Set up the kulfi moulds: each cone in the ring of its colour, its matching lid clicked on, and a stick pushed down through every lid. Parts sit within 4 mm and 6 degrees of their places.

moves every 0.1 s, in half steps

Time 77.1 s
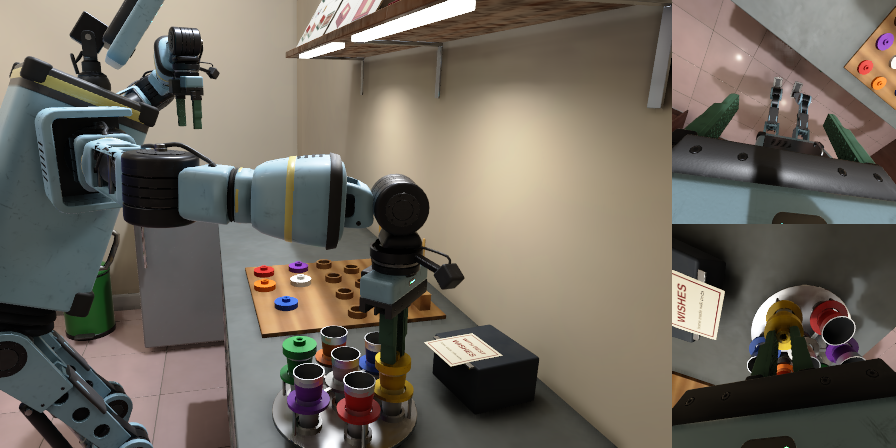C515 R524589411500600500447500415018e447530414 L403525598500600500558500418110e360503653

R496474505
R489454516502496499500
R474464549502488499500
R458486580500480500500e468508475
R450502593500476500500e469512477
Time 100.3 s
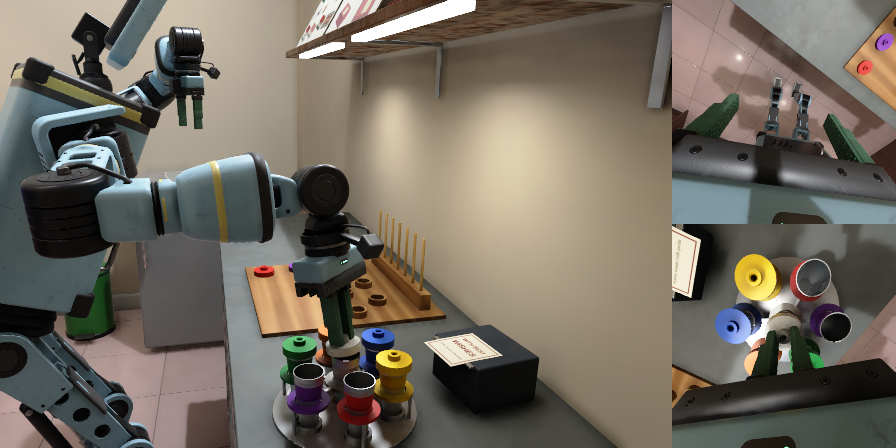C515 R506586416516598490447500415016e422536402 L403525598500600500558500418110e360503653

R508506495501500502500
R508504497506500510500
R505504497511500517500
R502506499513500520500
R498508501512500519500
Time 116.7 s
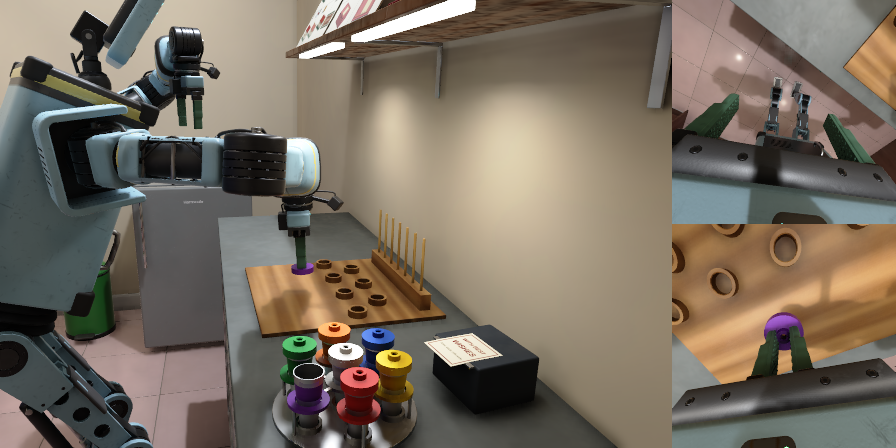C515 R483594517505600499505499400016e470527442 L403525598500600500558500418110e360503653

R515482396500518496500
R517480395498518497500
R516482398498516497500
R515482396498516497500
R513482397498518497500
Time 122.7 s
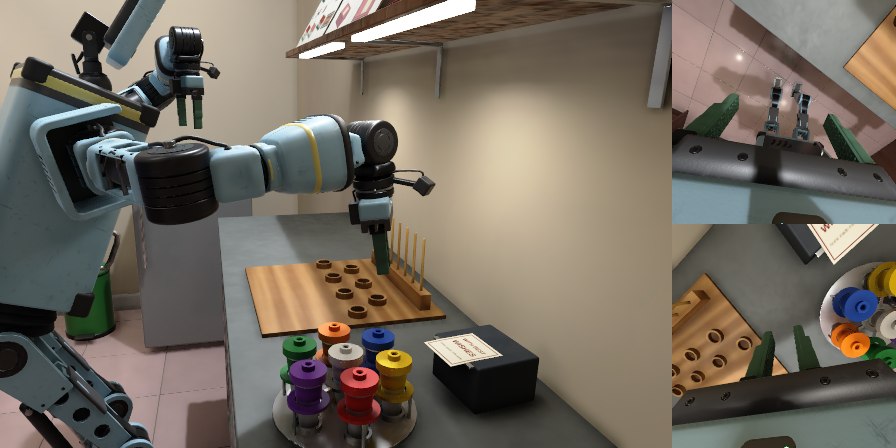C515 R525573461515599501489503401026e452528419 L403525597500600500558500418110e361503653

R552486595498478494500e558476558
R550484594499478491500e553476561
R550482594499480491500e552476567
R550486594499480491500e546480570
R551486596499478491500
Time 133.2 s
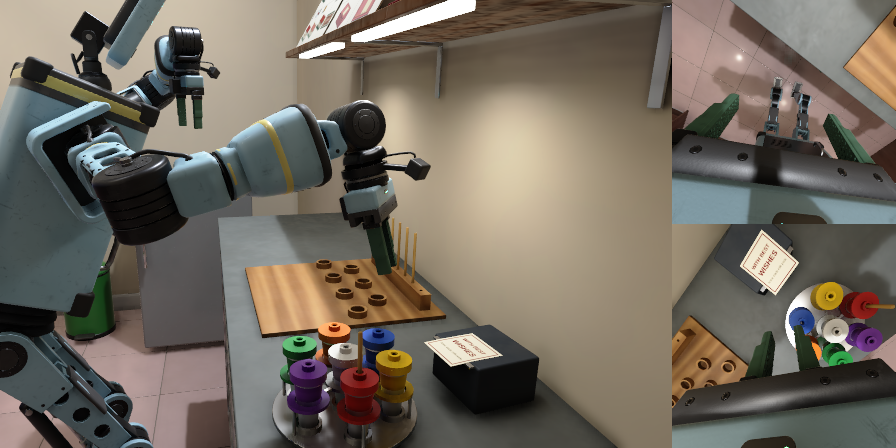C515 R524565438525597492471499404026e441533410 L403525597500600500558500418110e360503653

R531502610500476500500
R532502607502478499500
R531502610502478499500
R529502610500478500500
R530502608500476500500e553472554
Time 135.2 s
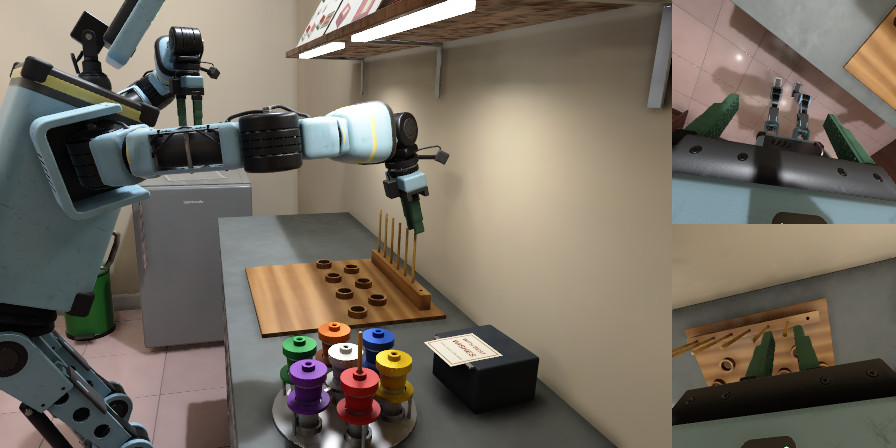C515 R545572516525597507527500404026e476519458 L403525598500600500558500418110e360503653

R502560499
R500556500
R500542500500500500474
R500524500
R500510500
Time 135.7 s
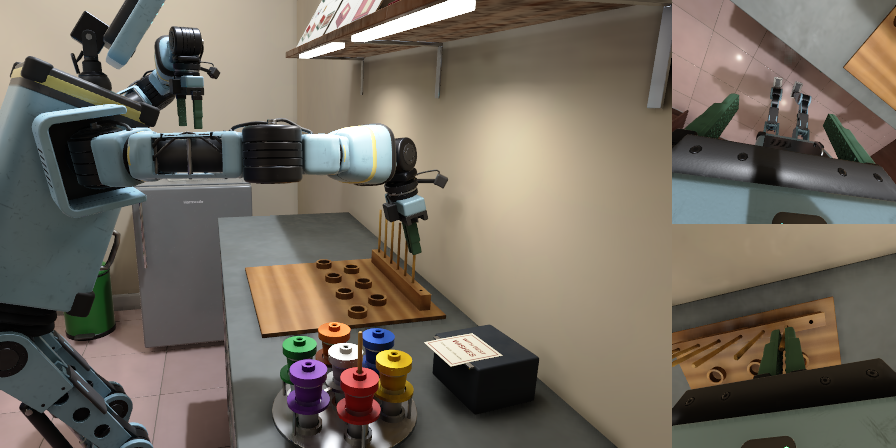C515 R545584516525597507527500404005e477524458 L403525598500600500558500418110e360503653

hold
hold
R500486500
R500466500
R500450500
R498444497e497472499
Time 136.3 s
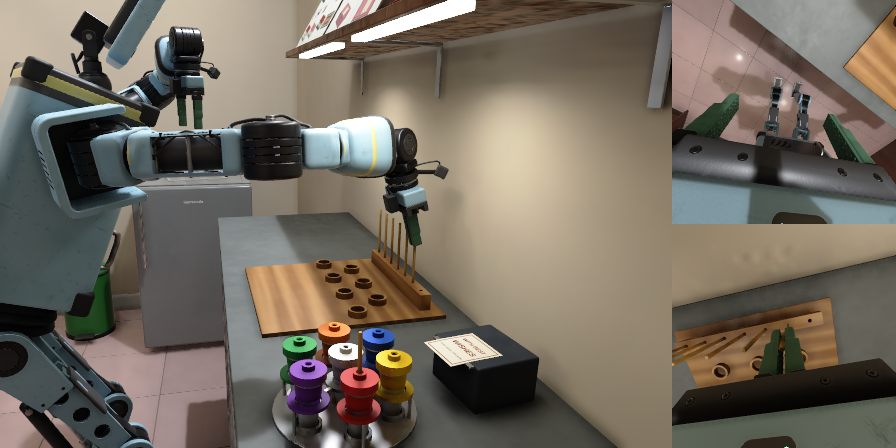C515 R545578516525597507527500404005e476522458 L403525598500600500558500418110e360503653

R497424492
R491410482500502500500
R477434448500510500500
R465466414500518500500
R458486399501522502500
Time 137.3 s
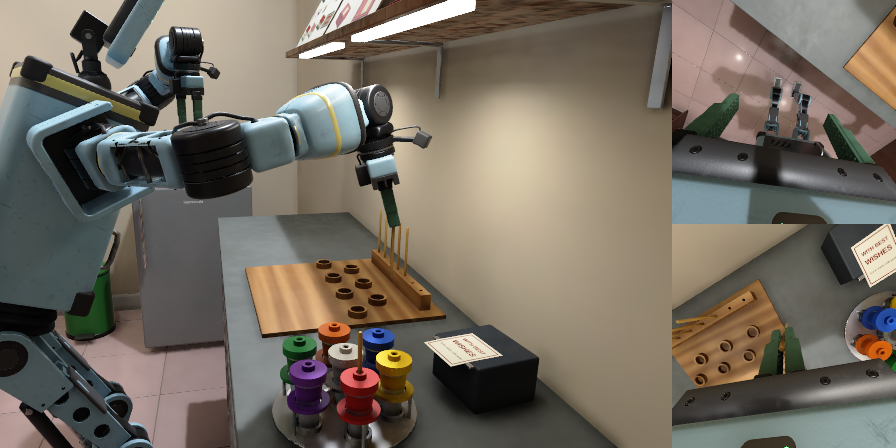C515 R529559477526597500498500400005e459523425 L403525598500600500558500418110e360503653

R456496396498522501500
R457498397500522500500
R456498396500522500500e440538453
R454496397498522501500e442540461
R454496397499524503500e444542467
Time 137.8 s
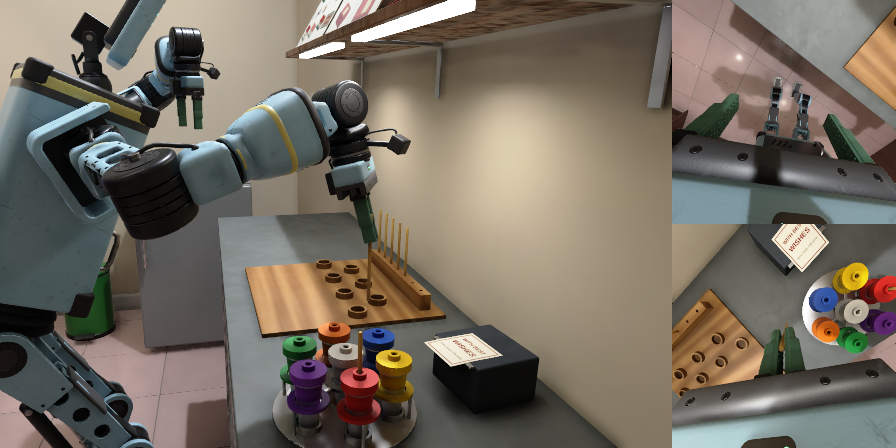C515 R518558451526597495479500402005e442533411 L403525598500600500558500418110e360503653

R458496399500524500500e442534468
R456500396500522500500e437516467
R455500394498522501500e432502467
R454498397498524501500e432488472 Le499498498
R457500402500522500500e432478474 Le500502500
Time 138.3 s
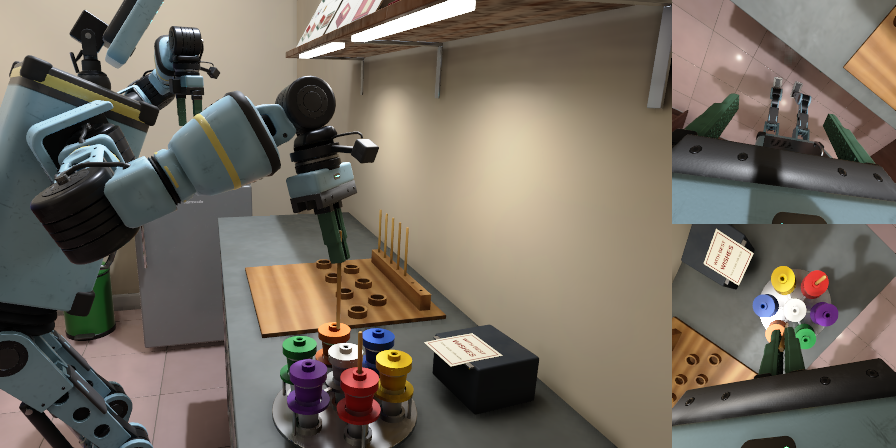C515 R504557419523597489456500410005e424536402 L403525597500600500558500418110e360502653

R463500415500518500500e438472480
R472498433500514500500e454472487
R485496465500508500500e477480493
R496500490
R500504500
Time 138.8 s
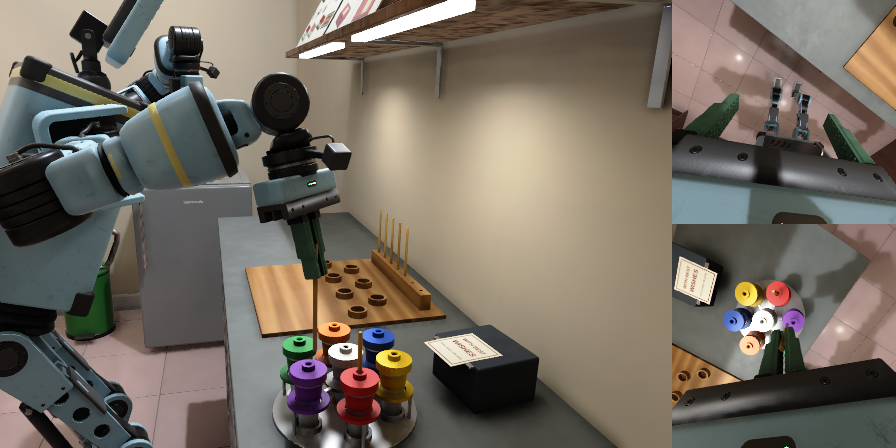C515 R498557405522597486447500415005e414531399 L403525597500600500558500418110e360503653

hold
R499500498
R492506491
R488512484
R491514489
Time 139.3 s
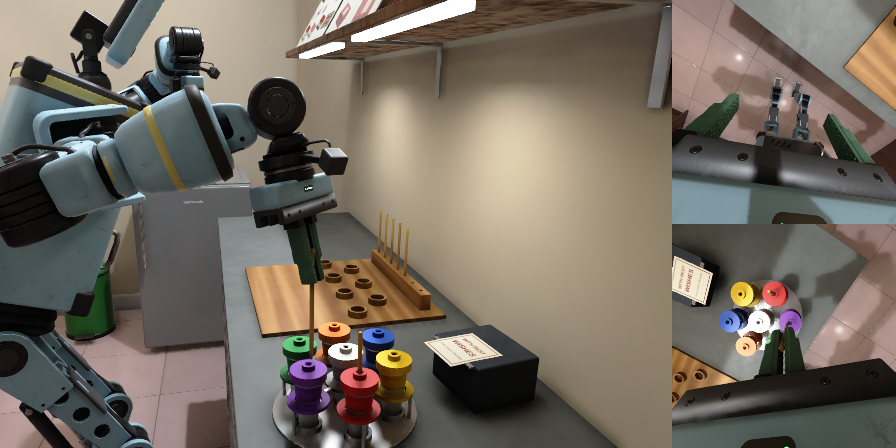C515 R496558403522597486447500415005e412531399 L403525598500600500558500418110e360503653

R497514495
R500512500
R500510500
R500512500
R500512500
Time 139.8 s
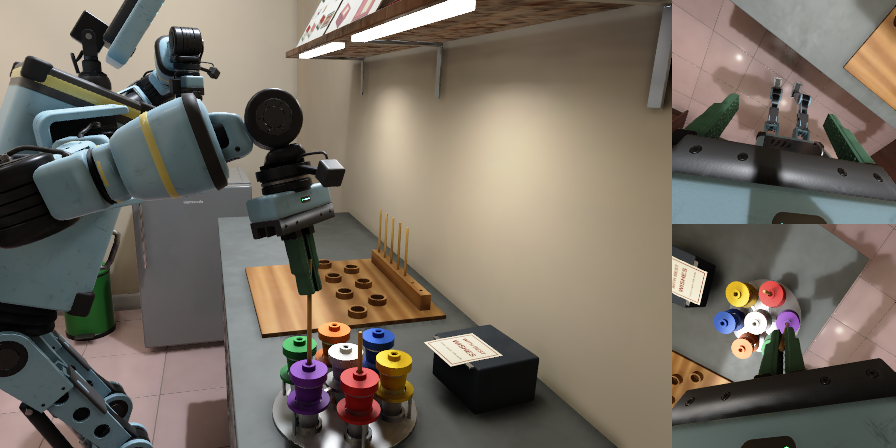C515 R496561402522597486447500415005e411531399 L403525598500600500558500418110e360503653

hold
hold
hold
R500532500e493510500
R500558500e490514499
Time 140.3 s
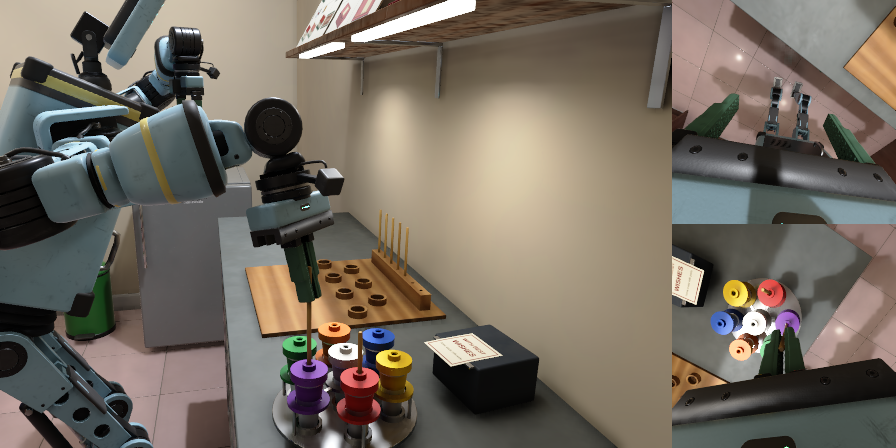C515 R496565403522597486447500415005e410532398 L403525598500600500558500418110e360503653

R502574499e487514499
R502578499e485510498
R502578499e490512499
R502570499e490510499
R500558500e497506499
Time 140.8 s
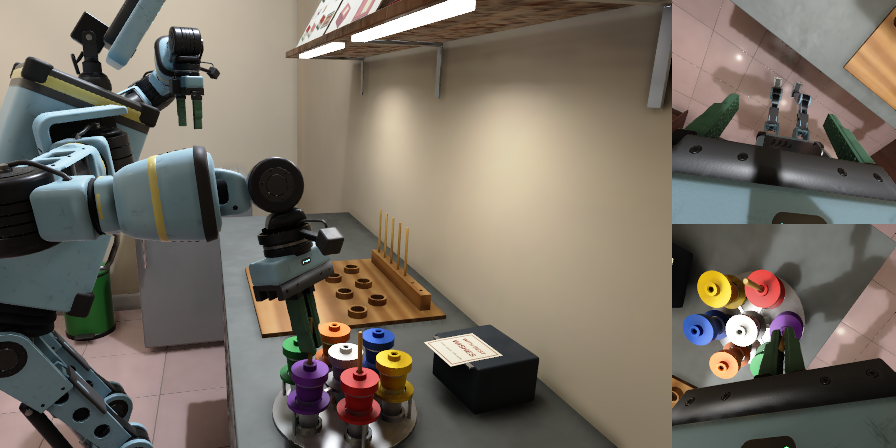C515 R496582403522597486447500415005e408535398 L403525598500600500558500418110e360503653

R499548498e497504499
R501530497e500502500
R499530498e496508500
R501530497
hold
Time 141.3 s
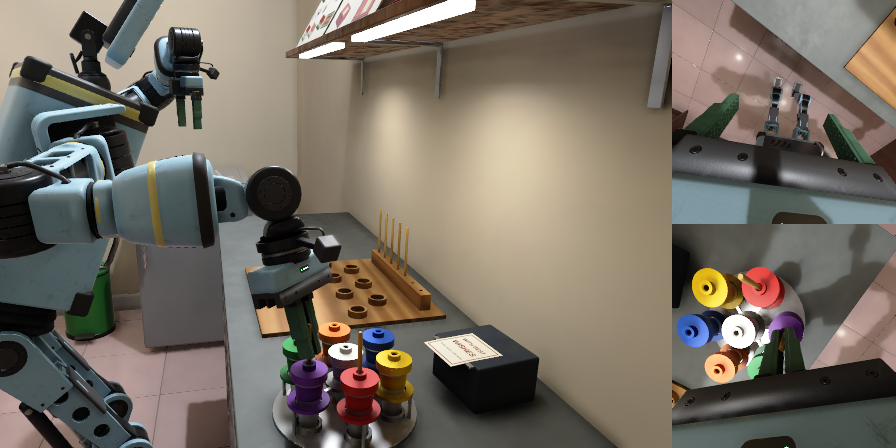C515 R496584403523596485447500415005e407535398 L403525598500600500558500418110e360503653

R501528497502500503521
R501516497
R505490497
R500452500
R497430502e510492501
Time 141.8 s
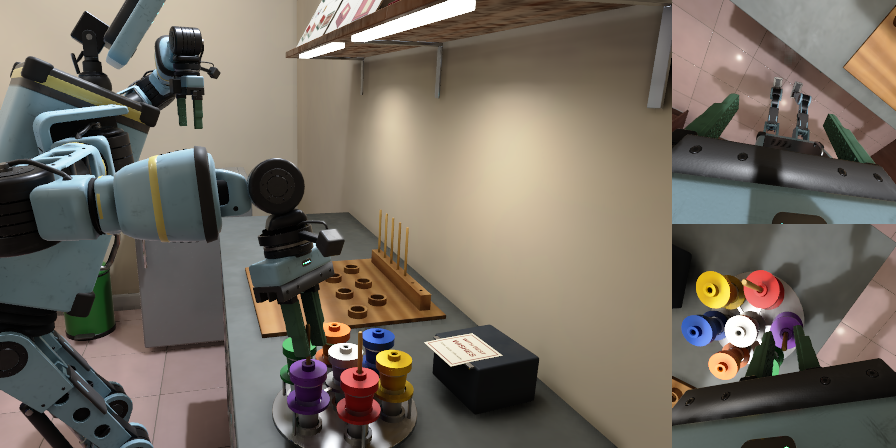C515 R496579402522597486447500415026e407534398 L403525597500600500558500418110e360503653

R504414510e515494502
R510412524500498500500e528486504
R523440559500490500500e542486507
R535474589500482500500e551492510
R539496603498480501500e559494515
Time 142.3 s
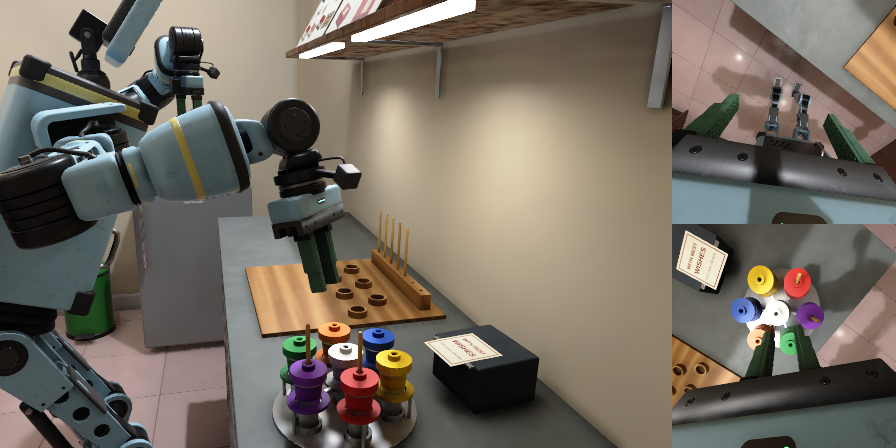C515 R501564417523597488455500411026e416532400 L403525597500600500558500418110e360502653

R541502607500480500500e561494518
R541504607500480500500e570494525
R540502605500480500500
R540500605500478500500
R539502603500478500500
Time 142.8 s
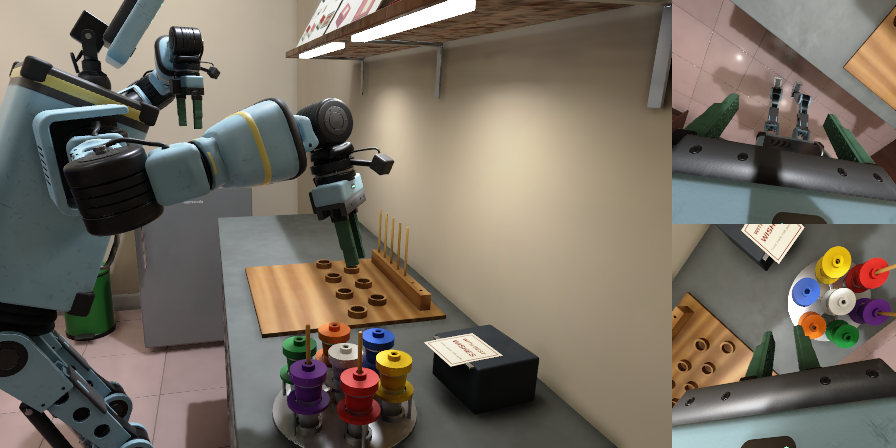C515 R512565446525597493473499404026e434529406 L403525597500600500558500418110e360503653

R540502605502480499500
R541504607502480499500
R539504603500480500500
R539502603500480500500
R539500603500480500500
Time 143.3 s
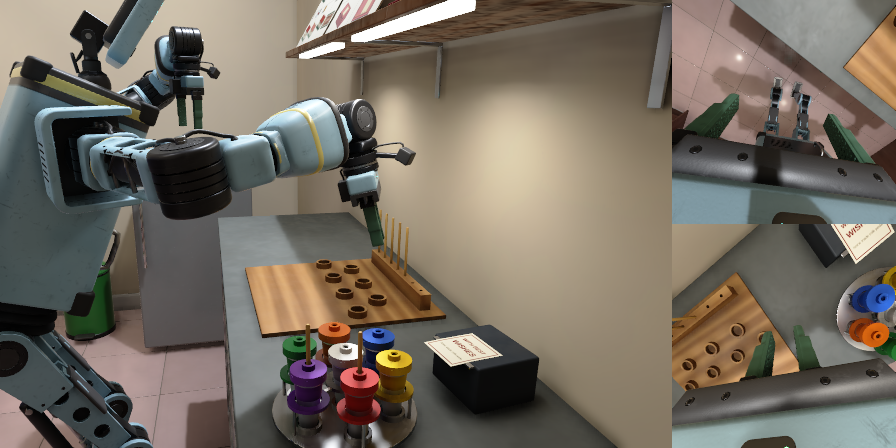C515 R523566475525597498492500400026e454528420 L403525597500600500558500418110e360503653

R540502605500480500500
R540502605499480498500
R540502605501478497500e551490574
R539502603502478499500
R539500603500480500500
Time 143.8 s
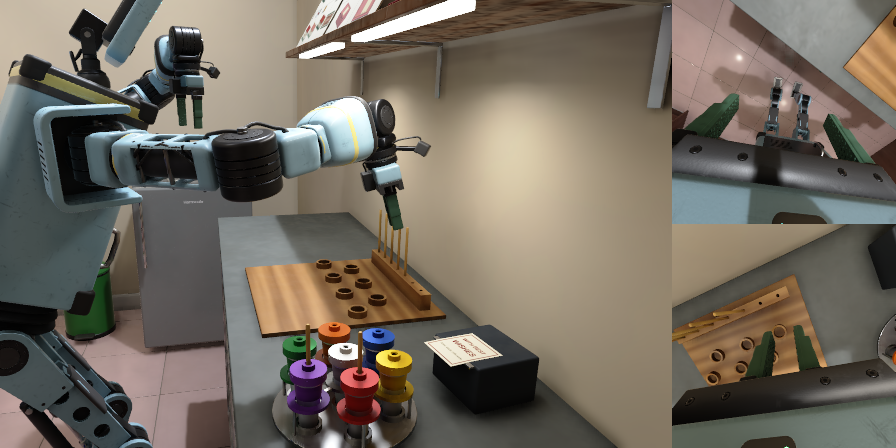C515 R534566504525597503512500401026e470526441 L403525597500600500558500418110e360502653

R537504604500480500500
R538502601502480499500
R533506586499484498500
R523508563499488498500
R513504532
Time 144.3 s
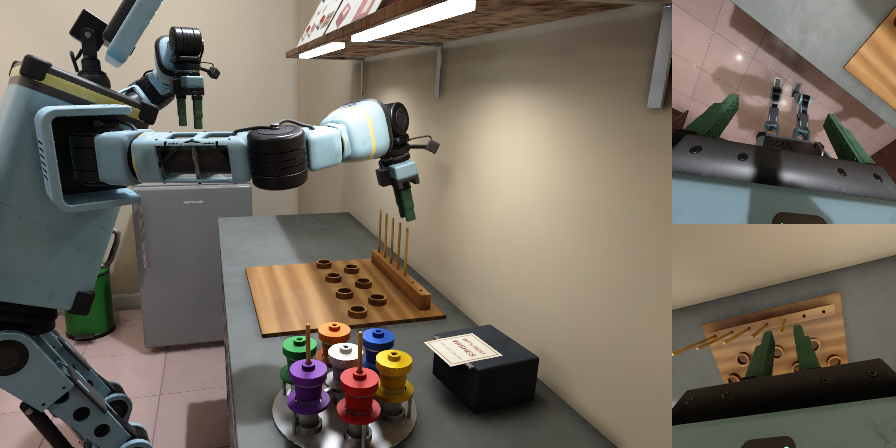C515 R542568527524597506526500404026e478526464 L403525598500600500558500418110e360502653

R505502508502498499500
hold
R499500498
R500502500
R500518500
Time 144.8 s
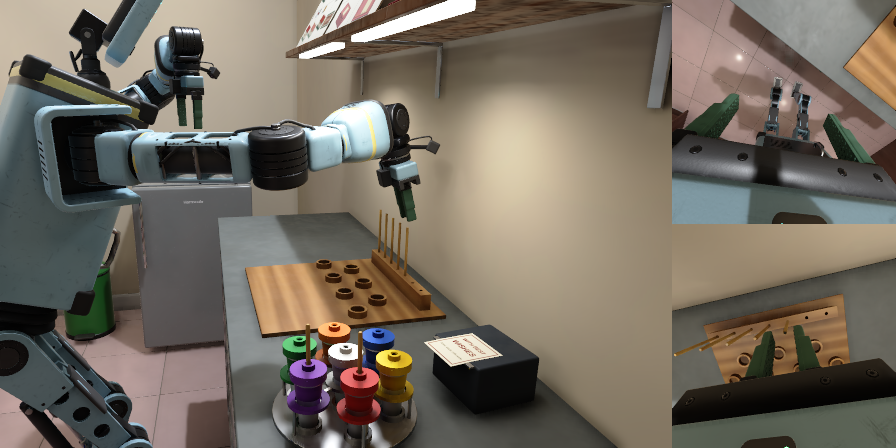C515 R542569527525597507527500404026e478526465 L403525598500600500558500418110e360502653

R500536500
R500554500
R500560500
R498556501
R498542501500500500474
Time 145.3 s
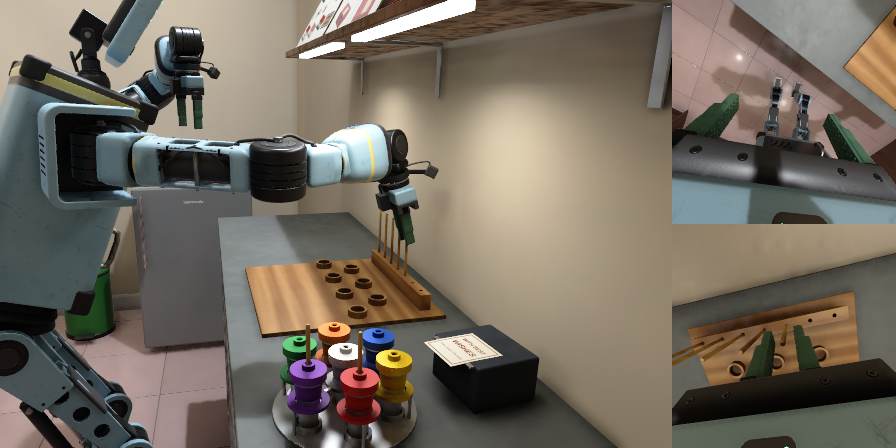C515 R542583527525597507526500404025e478531464 L403525598500600500558500418110e360502653

R500524500
R500510500
hold
hold
hold
R500486500e502486499
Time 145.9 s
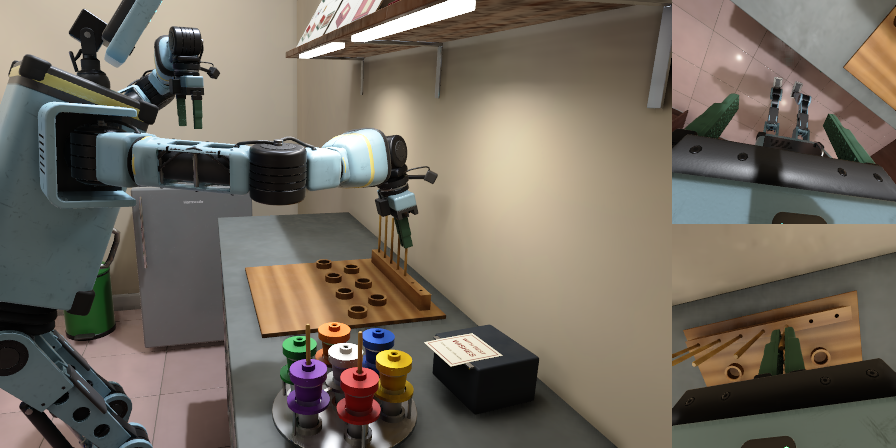C515 R542584527525597507526500404005e478533464 L403525597500600500558500418110e360502653

R500468500
R500454500
R499446498
R500430496
R499414487
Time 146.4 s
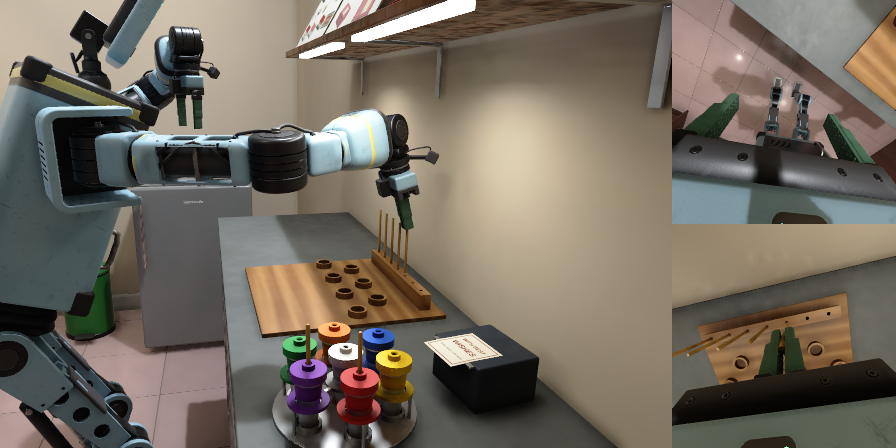C515 R542571526525597507527500404005e478527464 L403525597500600500558500418110e360503653

R493430452500508500500
R487460416500518500500
R487482397500522500500
R487492393500522500500
R484498392501522502500
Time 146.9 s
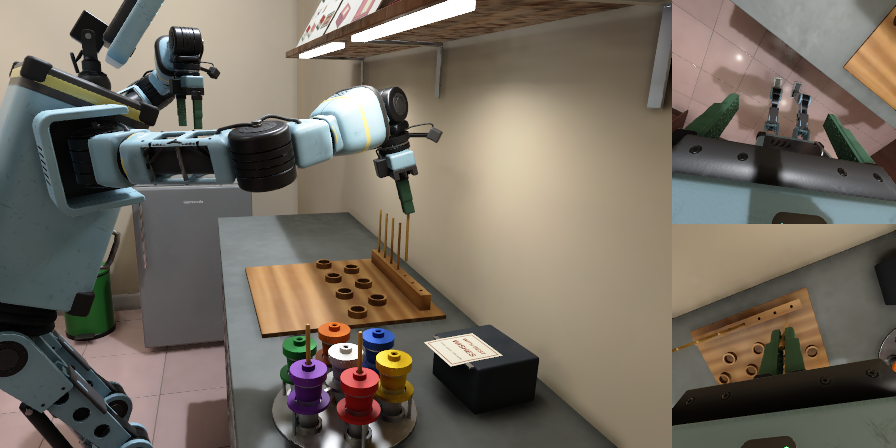C515 R539560505526596503512500401005e473524448 L403525597500600500558500418110e360503653

R484498392499524503500
R485496394498524501500
R485496394500522500500
R486498391500522500500
R486498391500524500500
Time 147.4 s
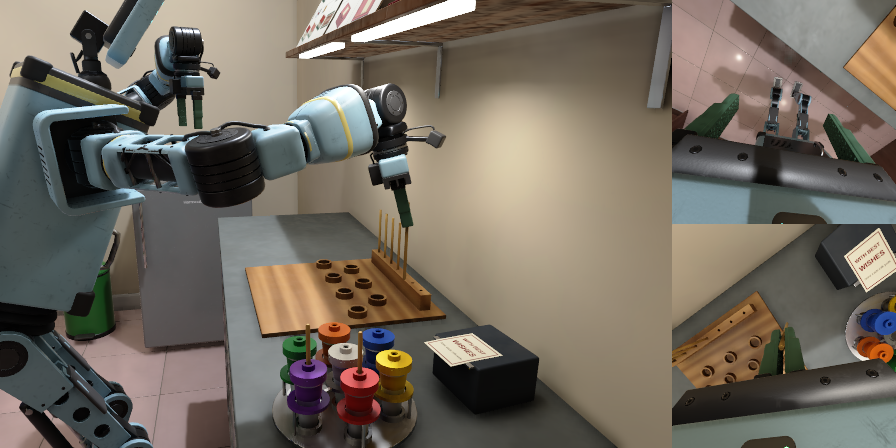C515 R535559475526597498490500400005e462526430 L403525598500600500558500418110e360503653

R485496394500524500500
R485496394498522501500
R486498391498522501500
R485498394500524500500
R485496394500524500500
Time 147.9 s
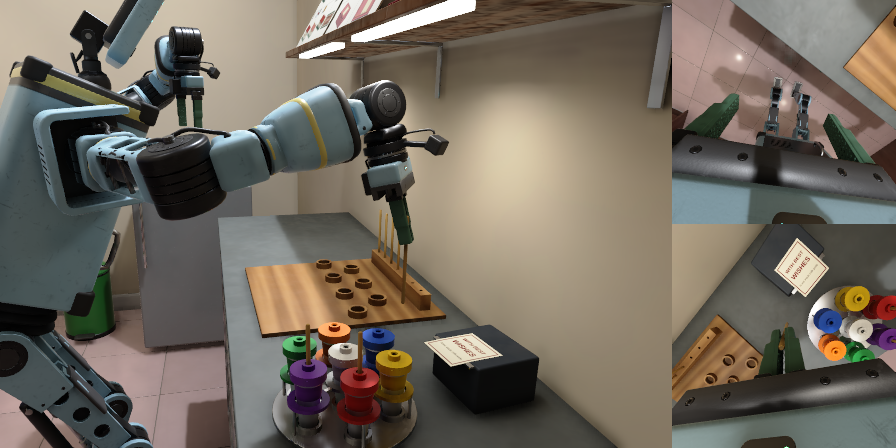C515 R532558448525597492471500404005e451527417 L403525598500600500558500418110e360503653

R484496392500522500500
R485498394500522500500e468508475
R486498395500522500500e473508479
R487498411500520500500e482508483
R491498433500516500500
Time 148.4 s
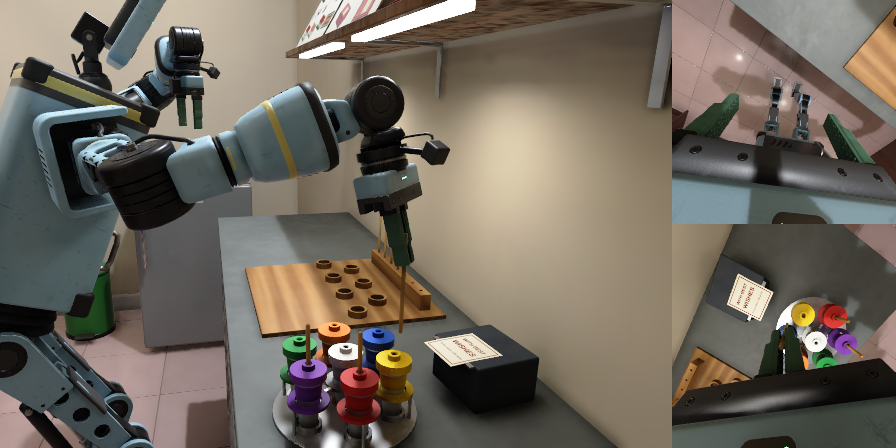C515 R527557417523597488450501414005e443529411 L403525597500600500558500418110e360503653

R494500464498508501500
R498500489
hold
hold
R495506492
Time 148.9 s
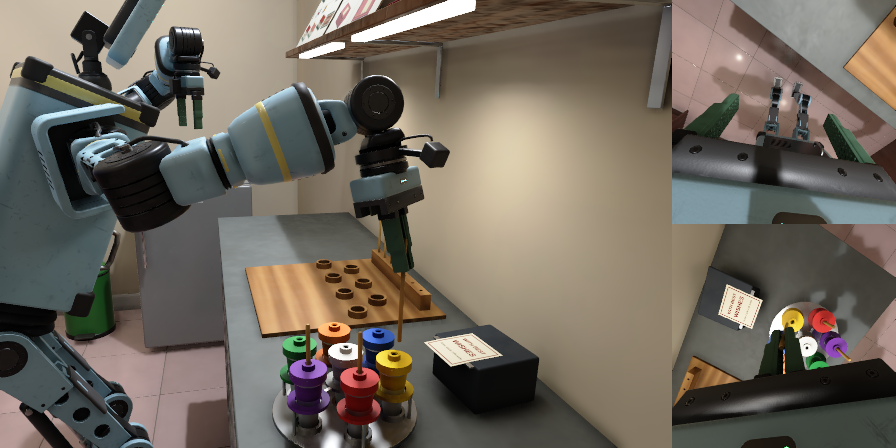C515 R527557413522597486447500415005e442529411 L403525598500600500558500418110e360503653

R490514485
R491516486
R497512495
R500512500
R501512502
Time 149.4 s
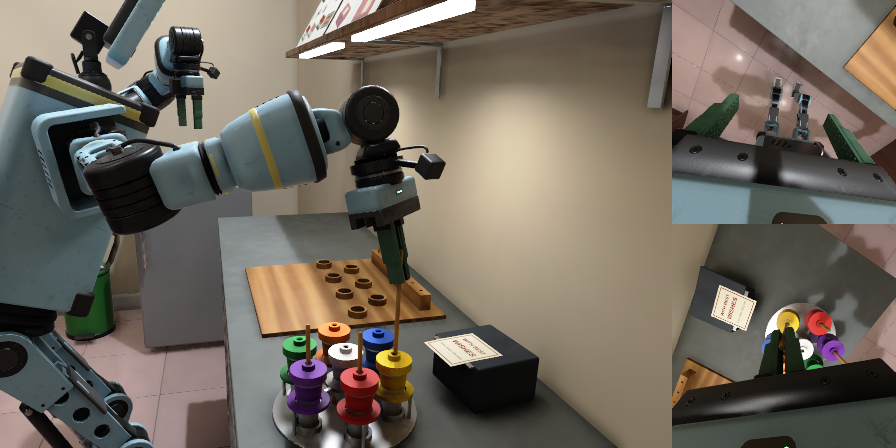C515 R525560410522597486447500415005e439529409 L403525598500600500558500418110e360503653

R500512500
R500510500
R502510499
R502508499
hold
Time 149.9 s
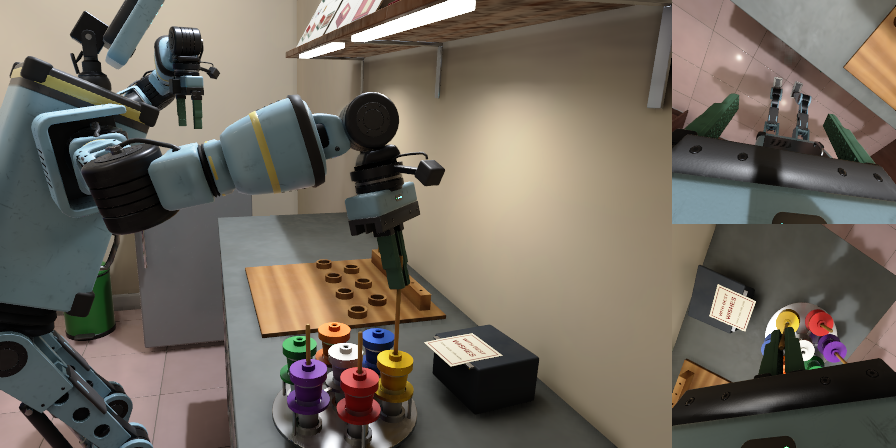C515 R525562411522597486447500415005e439529409 L403525598500600500558500418110e360503653

hold
R500528500
R500554500
R502572499
R502580499
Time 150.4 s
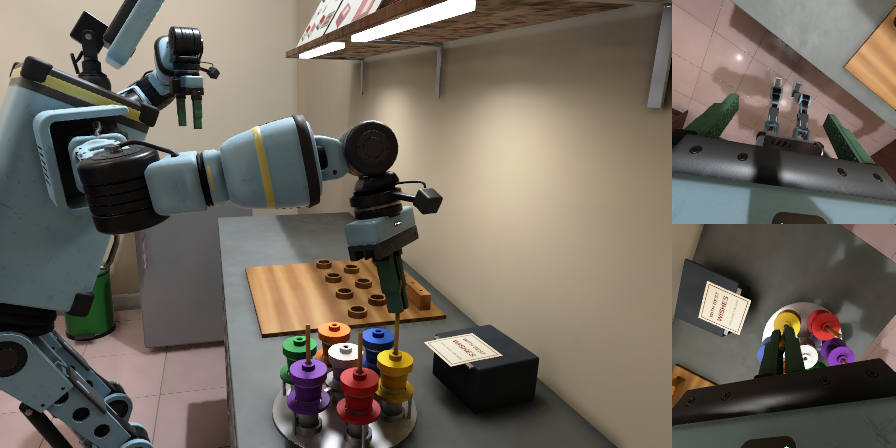C515 R525573411522597486446500416005e437530408 L403525598500600500558500418110e360503653

R502576499
R502568499e498510497
R502558499
R502546499
R500530500
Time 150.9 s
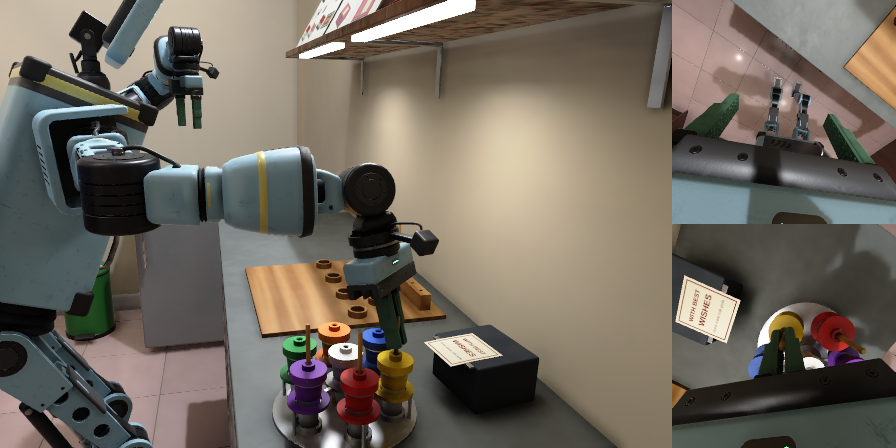C515 R525584411523596486446500416005e436531407 L403525598500600500558500418110e360503653

hold
hold
hold
R502516499502500503521
R502498499
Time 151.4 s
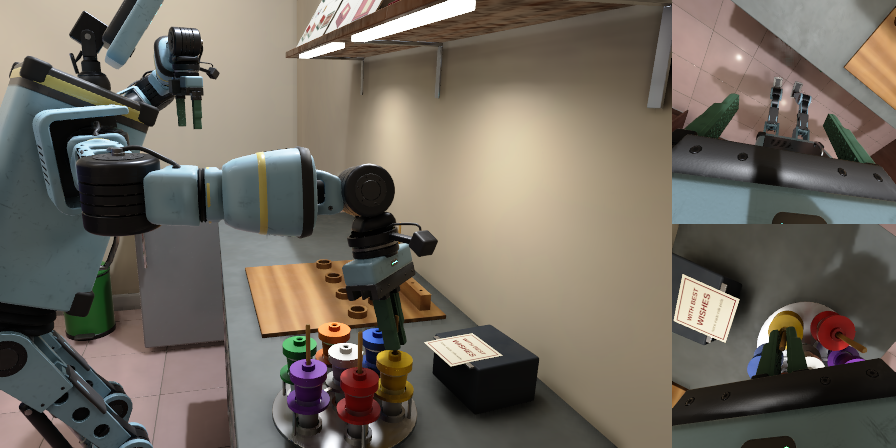C515 R525585411522596485446499416016e436531407 L403525598500600500558500418110e360503653

R503470498
R501436502
R499414510
R500410523500498500500
R506438555500490500500
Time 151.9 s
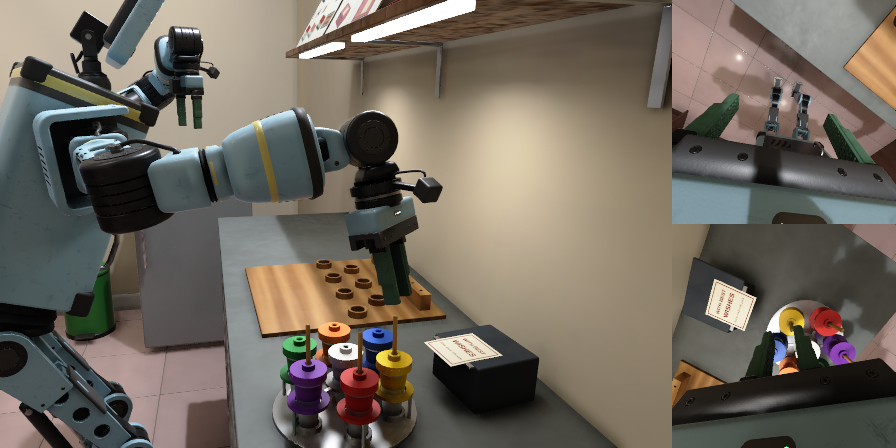C515 R526566414522597486448500415026e438529408 L403525598500600500558500418110e360503653

R512472590500482500500
R512494606500480500500
R513502607500480500500
R514502609500480500500
R513502607500480500500
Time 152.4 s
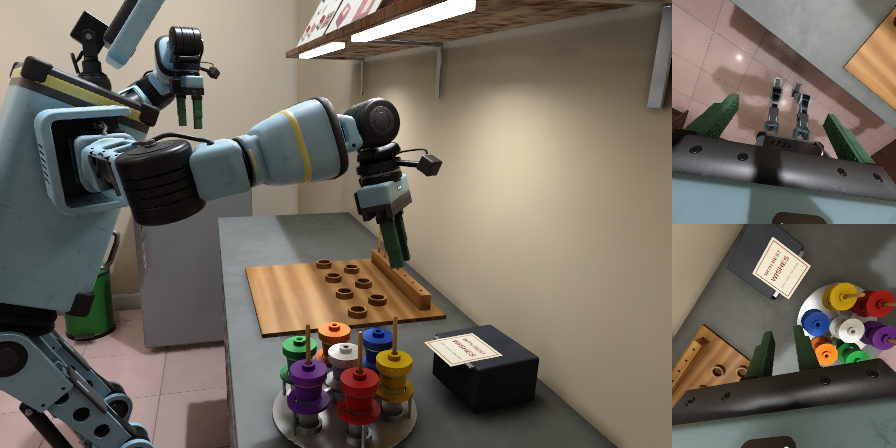C515 R529564443524597491465500406026e446528414 L403525597500600500558500418110e360503653

R511504607500480500500
R512504609500478500500
R512504609501478502500
R513502607501480502500e548492546
R512502606500480500500e541488547
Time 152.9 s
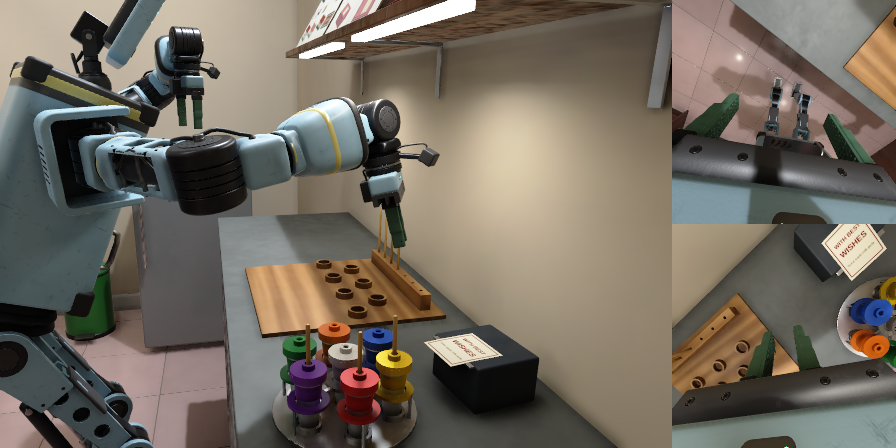C515 R532565473525597496484500401026e458527425 L403525597500600500558500418110e360503653

R513500607501480497500
R512502609500480500500
R512502609500478500500
R513502607500478500500
R513504607500480500500
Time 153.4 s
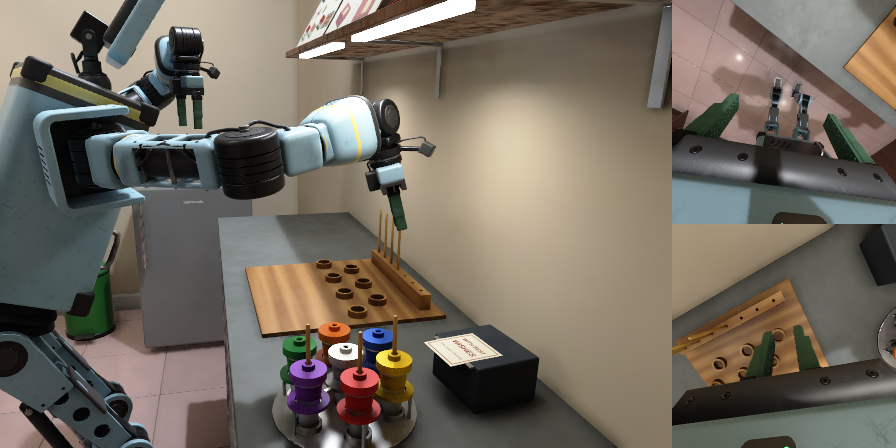C515 R535566502525597501504500400026e470525442 L403525597500600500558500418110e360503653

R512504609500480500500
R512502609502480499500
R511502607502480499500e525490581
R510502602500480500500
R510504588499482498500
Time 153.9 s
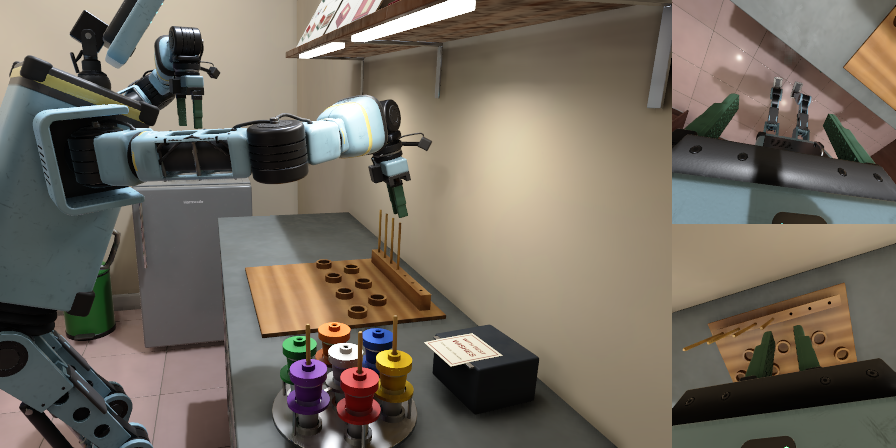C515 R538567531525597506522500403026e478524465 L403525597500600500558500418110e360502653

R507510564499486498500
R505506535
hold
hold
R499500498
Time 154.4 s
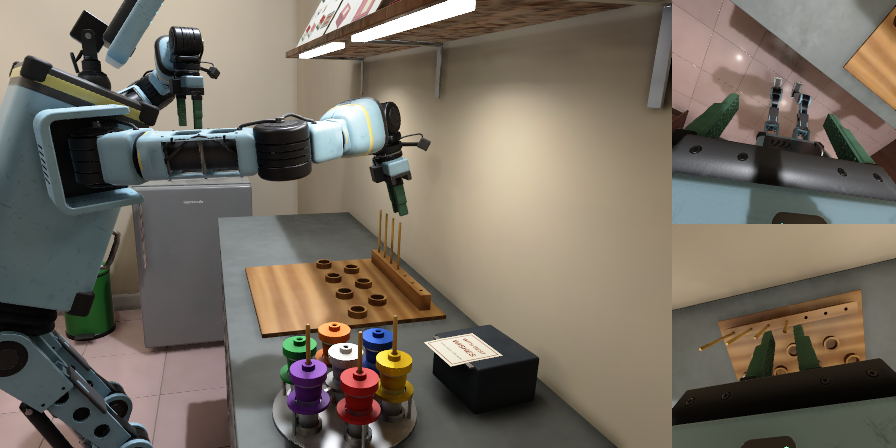C515 R539568538525597507527500404026e479524472 L403525597500600500558500418110e360503653

R500504500
R500518500
R502536499
R502554499
R500562500
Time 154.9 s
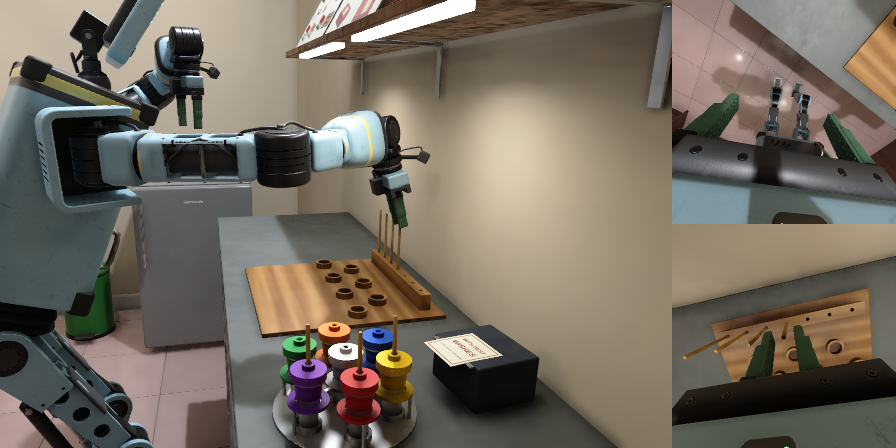C515 R539577538525597506527500404026e479527472 L403525597500600500558500418110e360503653

R500556500
R500542500500500500474
R500524500
R500510500
hold
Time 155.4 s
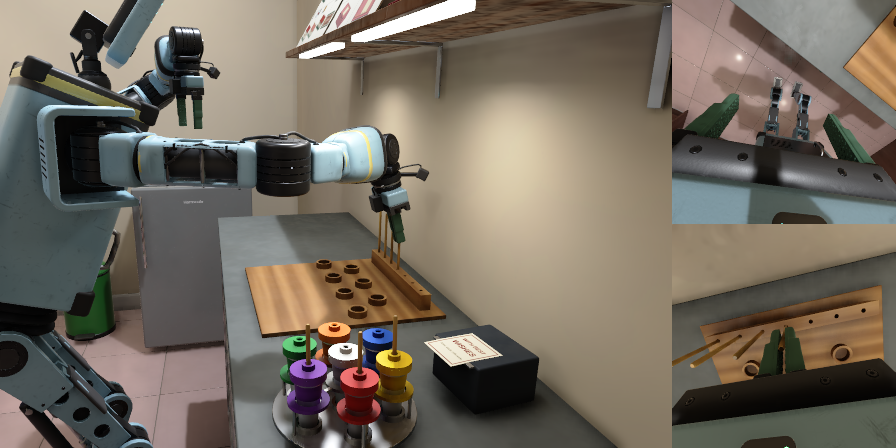C515 R539585538525597507527500404005e479531472 L403525598500600500558500418110e360503653

R500502500
hold
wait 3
R500484500
R500468500
R500454500
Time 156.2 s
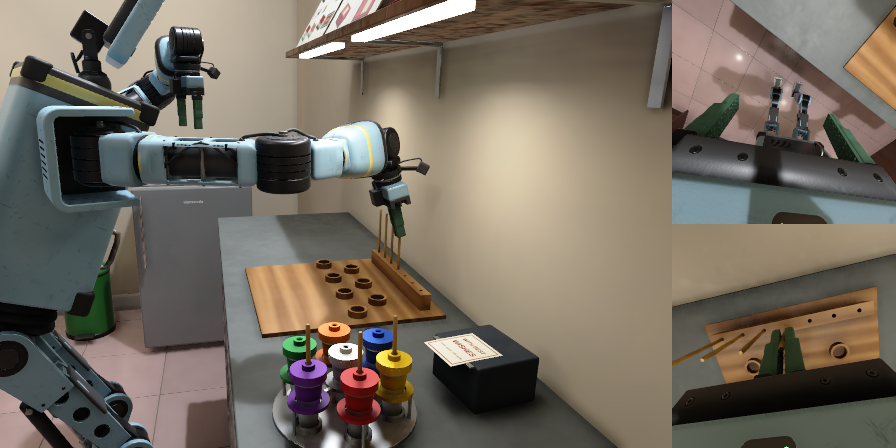C515 R539580538525597507527500404005e479530472 L403525598500600500558500418110e360503653

R499450498
R498430497
R495414489
R483428458500508500500
R470458427501516502500
